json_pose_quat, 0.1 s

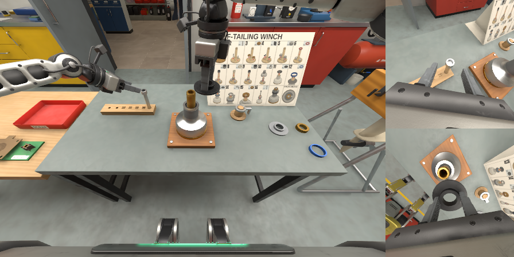R 485 -45 255, 0 0 -100, 94 -34 0, 46. L 599 254 166, 57 -48 -67, -65 -76 0, 58. Base. Head 0 50. Camera 117 0 469, 64 0 -77, 0 -100 0
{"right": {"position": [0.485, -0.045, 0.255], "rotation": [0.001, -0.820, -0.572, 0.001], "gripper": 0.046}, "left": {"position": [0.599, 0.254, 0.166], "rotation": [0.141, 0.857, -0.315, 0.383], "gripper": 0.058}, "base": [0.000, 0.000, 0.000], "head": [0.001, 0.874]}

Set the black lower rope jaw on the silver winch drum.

{"right": {"position": [0.496, -0.005, 0.254], "rotation": [0.001, -0.819, -0.573, -0.001], "gripper": 0.036}}
